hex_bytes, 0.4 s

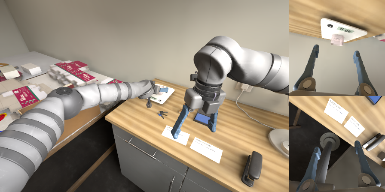R 169 353 305, 0 100 0, 98 0 20, 124. L 78 448 740, 32 47 82, -93 0 37, 124. Camera 1445, 0 57 82, 100 0 0

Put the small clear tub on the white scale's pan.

80080180080080080000E7DF7FD56F800800800000
